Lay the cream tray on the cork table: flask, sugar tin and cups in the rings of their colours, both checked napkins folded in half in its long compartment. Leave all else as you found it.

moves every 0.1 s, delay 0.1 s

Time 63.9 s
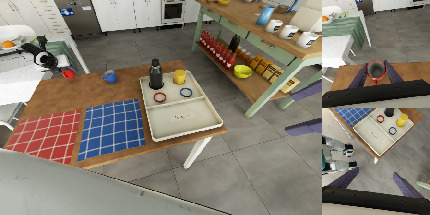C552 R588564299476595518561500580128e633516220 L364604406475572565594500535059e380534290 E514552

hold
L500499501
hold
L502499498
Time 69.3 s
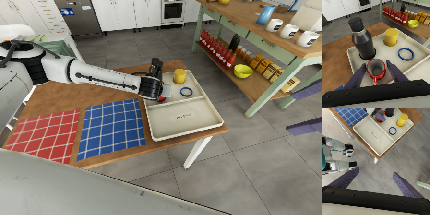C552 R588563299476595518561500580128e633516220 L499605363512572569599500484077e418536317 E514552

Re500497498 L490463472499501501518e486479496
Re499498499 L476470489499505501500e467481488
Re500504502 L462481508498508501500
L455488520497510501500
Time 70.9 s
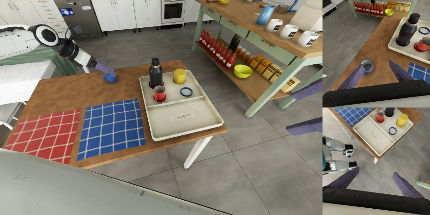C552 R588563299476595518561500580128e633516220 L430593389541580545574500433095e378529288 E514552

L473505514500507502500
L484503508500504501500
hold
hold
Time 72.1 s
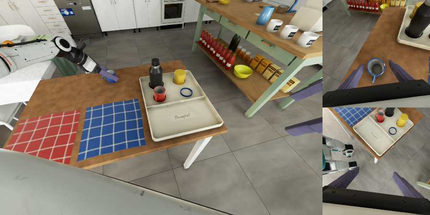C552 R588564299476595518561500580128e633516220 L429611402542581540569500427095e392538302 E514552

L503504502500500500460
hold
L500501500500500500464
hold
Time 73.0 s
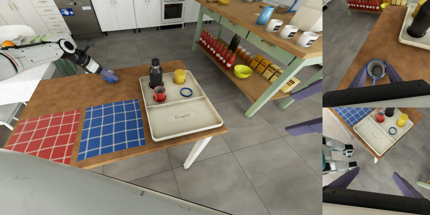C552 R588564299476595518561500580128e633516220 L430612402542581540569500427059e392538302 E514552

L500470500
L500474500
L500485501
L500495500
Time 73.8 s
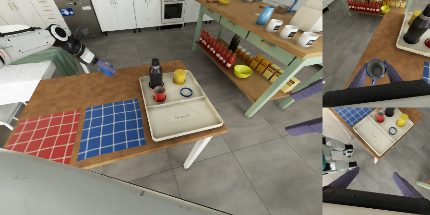C552 R588564299476595518561500580128e633516219 L431599400542581540569500428059e389533300 E514552

L515470470500497500500e477482476
L520468466499497500500e479484475
L525469466499496500500
L530470466499496499500
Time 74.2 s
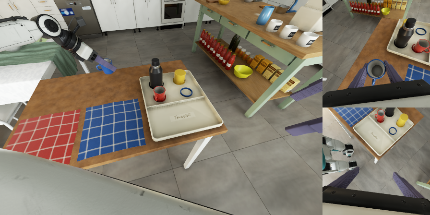C552 R588563299476595518561500580128e633516220 L437586389540581543572501431059e381527292 E514552

L534473467499495499500
L537476469500494500500
L541480471500494500500
L544483473499494500500
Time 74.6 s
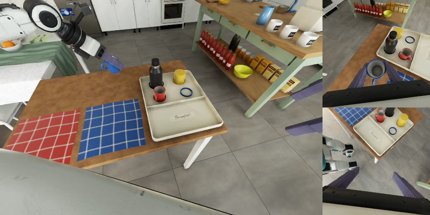C552 R588563299476595518561500580128e633516220 L455574373536581547579501438059e378523288 E514552

L546486475499493499500e516483516
L548489477499492499500
L549492479499492500500
L550494481500493500500
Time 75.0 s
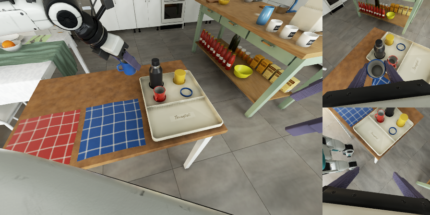C552 R588563299476595518561500580128e633516220 L476569363530581550586501448059e388515297 E514552

L551496483500493499500
L551498485500492499500e548482527
L552502487500492499500e554482525
L552505490500493499500e557488522
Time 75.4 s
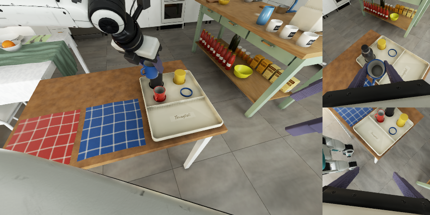C552 R588564299476595518561500580128e633516220 L499569356524581554591501459059e409507309 E514552

L551511494500493499500e560495519
L550516500500493500500e560501516
L547522507500494500500e557509512
L542528513500496499500e550516509
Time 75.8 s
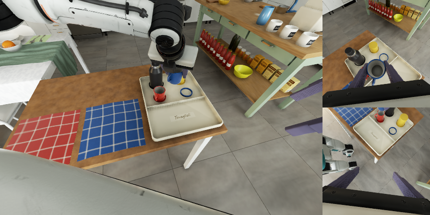C552 R588564299476595518561500580128e633516220 L521576356517581556595501469059e435508316 E514552

L535534521500497499500e540523507
L527537527e533526505
L518539529e524528504
L512537530e516525502
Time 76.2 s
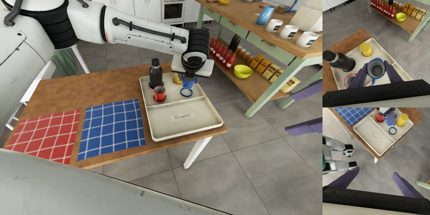C552 R588564299476595518561500580128e633516220 L533589365516582556596501472059e449515318 E514552

L506532527
L503525523501501499500
L500514514
hold
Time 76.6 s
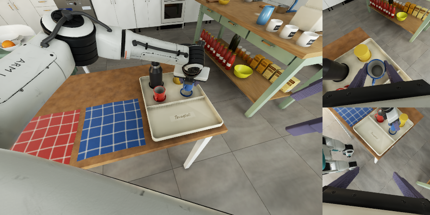C552 R588563299476595518561500580128e633516220 L536602375517581556596500471059e455526318 E514552

hold
hold
hold
hold
L500507501
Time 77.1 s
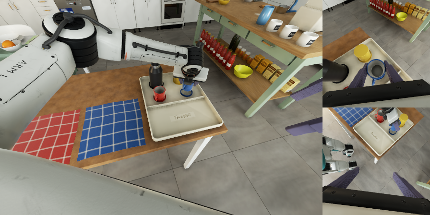C552 R588563299476595518561500580128e633516220 L536602375517581556596500471059e455526319 E514552

L501515502
L501516501
L500512500
L500510500
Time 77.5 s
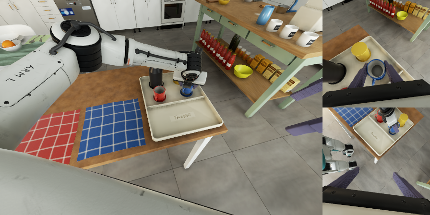C552 R588563299476595518561500580128e633516220 L536609376517581556596500471059e456530318 E514552

L500510500
hold
hold
L499502500500500501518
hold
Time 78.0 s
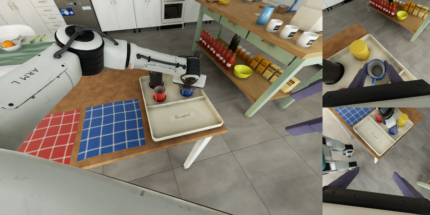C552 R588563299476595518561500580128e633516220 L536611376517581556596500471059e457532318 E514552

hold
hold
hold
hold
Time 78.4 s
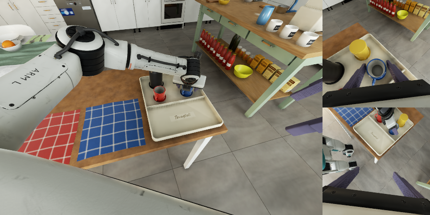C552 R588563299476595518561500580128e633516220 L536611376516581556596501471077e457532318 E514552

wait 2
L498487492
L495473484500500500470e488477501
L491464478499501500500
L489463474499504501500
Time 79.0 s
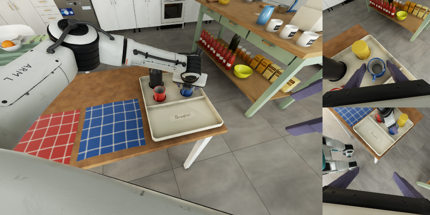C552 R588563299476595518561500580128e633516220 L535603371517581557596500471077e452524319 E514552

L486474479498509502500
L483488484497514504500
L482496488498517504500
L483499490498517504500e470492498
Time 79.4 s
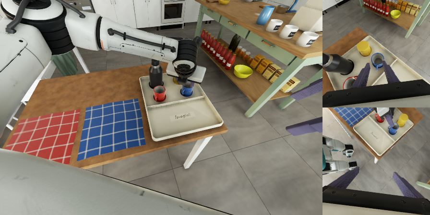C552 R588563299476595518561500580128e633516220 L528594363523583551590503456047e439518319 E514552

L483500491497517504500
L483500491497517505500
L482501490498517504500
L482500490498517504500
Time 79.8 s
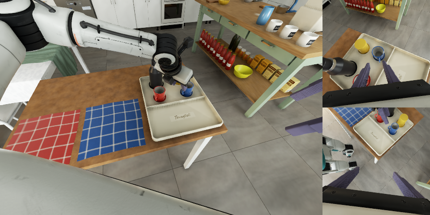C552 R588563299476595518561500580128e633516220 L520594359530586542574507434047e427517317 E514552

L482499490497517504500
L483499491497517504500
L482500491498517504500
L482500490498517504500
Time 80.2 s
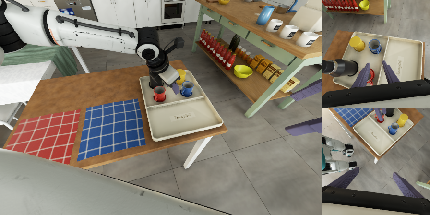C552 R588563299476595518561500580128e633516220 L513594354534589530554508416047e417517315 E514552

L482500490498517504500e484499494
L482500490498517505500
L481500490498517505500
L481500490497517504500
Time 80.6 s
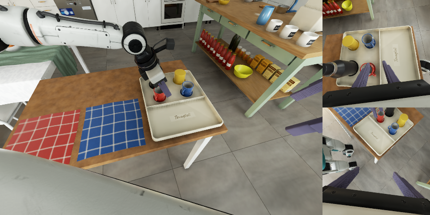C552 R588563299476595518561500580128e633516220 L504593350535592519530508405047e410517312 E514552

L481500490497517504500
L481500491498517504500
L481500491498517504500
L480500490498517504500
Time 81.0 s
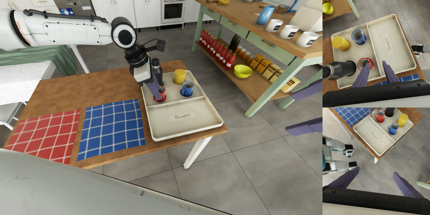C552 R588563299476595518561500580128e633516220 L497593346533594508507506400047e406519311 E514552

L480500490498517505500e495498497
L481499491498516505500
L484499493498514504500
L487500494498511502500
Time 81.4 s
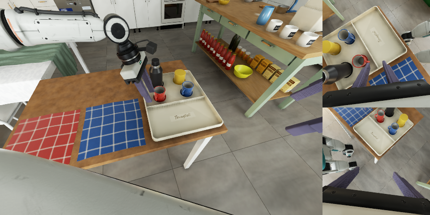C552 R588563299476595518561500580128e633516220 L487593341527596496479502402047e403519309 E514552

L493500497499506501500
L498500499
hold
hold
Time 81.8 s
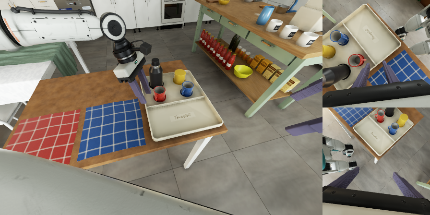C552 R588563299476595518561500580128e633516220 L485593340525597493471500404047e402520309 E514552

L500500500 B500500504
B500500513
B500500527
R499500501 L499500500 B500500541
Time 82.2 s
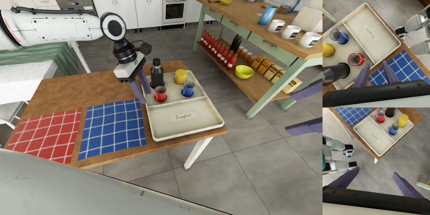C552 R588563299476595518561500580128e633516222 L485593340525597493471500404047e401520307 E514552

B500500553
L499500500 B499500562
L499500500 B499500568
R499500500 B499500571
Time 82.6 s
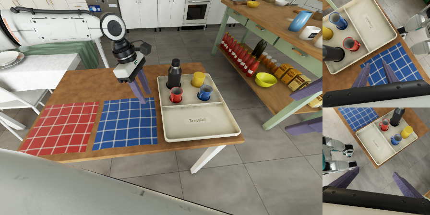C552 R588564299476595518561500580128e633516224 L484593340525597493471500404047e399520306 E514552

B500500571
B500500569
B500500563
B499500555
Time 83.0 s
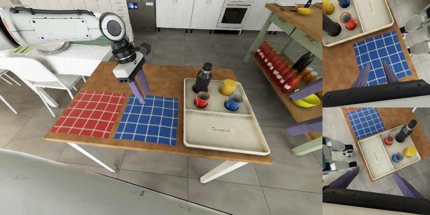C552 R587564299476595518561500580128e633516223 L484593340525597493471500404047e400520306 E514552

B499500544
R501499499 B500500531
L501500500 B500500517
hold
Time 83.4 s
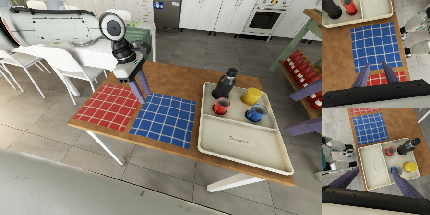C552 R588563299476595518561500580128e634516220 L484593340525596493471501404047e402520308 E514552

R501500499 L501500500
L501500500
hold
hold
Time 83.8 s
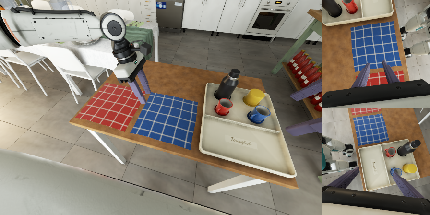C552 R588563299476595518561500580128e633516220 L485593340525597493471500404047e402520309 E514552

R488509506499498499460 L500502500
R475519512499496498460 L500505500
R465526517498494496460 L500508501
R461528519498493496460 L500509500
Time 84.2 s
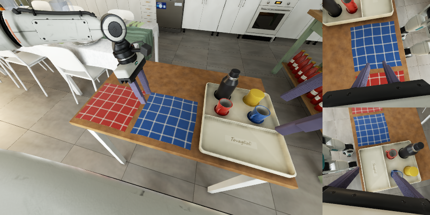C552 R581569302478596516557500582108e631514229 L485595340525597493471500404047e403521309 E514552

R459530519499492496460e484491544 L500509500
R459531520499493497460e480492545 L500509500
R459530520498493497500 L500508500
R459530520498493496500 L500509500
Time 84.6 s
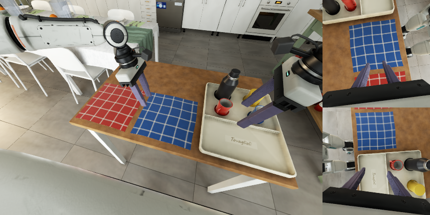C552 R563582311482598510548499588061e622511251 L485599340525597493471500404047e403522309 E514552

R458531520499493496500 L500509500
R458531521499492497500 L500509500
R459530521499492497500 L500508500
R461529520499493496500 L500508501
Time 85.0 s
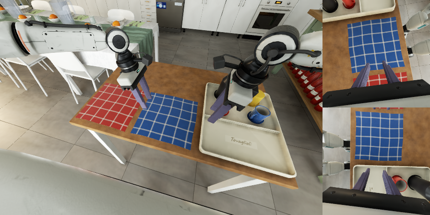C552 R546594319487599505538500592048e611513266 L485602340525597493471500404047e403524310 E514552

R467524516499495497500 L500507500
R475518513500496498500 L500505500
R487510507 L500502500
R496503502501499500500
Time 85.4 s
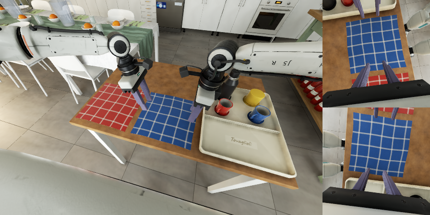C552 R531606326492600502529500596048e594519280 L485605340525597493471500404047e403525310 E514552

hold
hold
hold
hold
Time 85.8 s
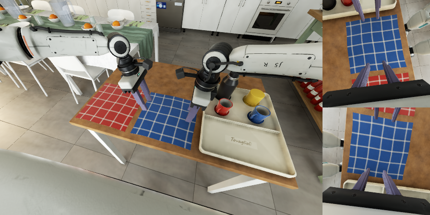C552 R531606326492600503529500596048e594519280 L485605340525597493471500404047e403525310 E514552

R501511501e499503501 L500511500
R502521501e497507503 L500521499
R502522501 L501523500499501501500
R501518501500500500500 L501518500
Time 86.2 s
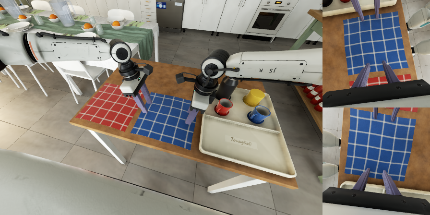C552 R531613327492600503529500596048e594522281 L485612340524597492471500404047e405528311 E514552

R501515500 L500514499500500500500
R500511500 L499511500
R499506500 L499507500
R499504499500500500497
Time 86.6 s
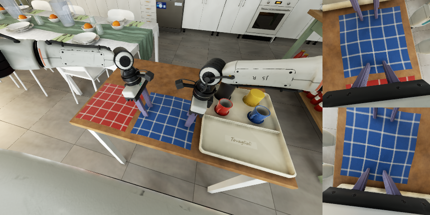C552 R532617327492600503529500596048e593524282 L485616340525597492471500404047e405530312 E514552

R499504499499500500496
R499504500500500500509
R500504500
hold
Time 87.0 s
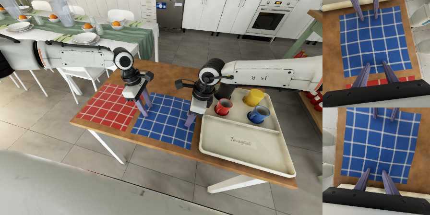C552 R531617327492600503529500596045e593524282 L485616340524597492471500404047e405530312 E514552

hold
R499503499499500501493 L500503500500499500492
R499502500500499501490 L500502500500499500490
R499502500500499500490 L501502500500499500490
